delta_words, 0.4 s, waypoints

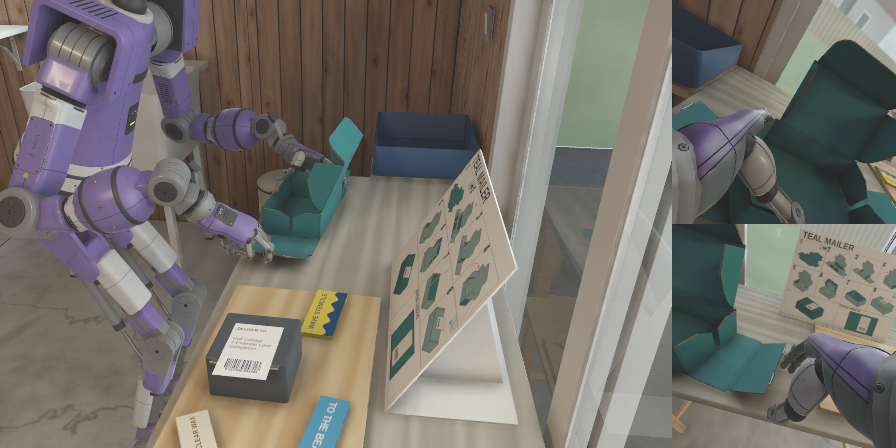R -177 603 1014, 8 94 33, 97 0 -23, 59, tips 15 12 125, 23 86 126, 6 87 125, -10 40 65. L -56 590 1326, 6 46 -88, -99 -11 -13, 96, tips 17 37 106, 22 -130 107, 4 -130 108, -12 -131 104. Base. Camera 646, 0 47 88, 100 -1 0

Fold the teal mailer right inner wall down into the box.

R right 6 down 22 away 24 tipaway 8 ccw 1 tipright 3 open 3t500496500i501499500m500499500r500500501 L down 10 near 2 cw 1 tipright 2t483496500i500502502m500501500r500500500
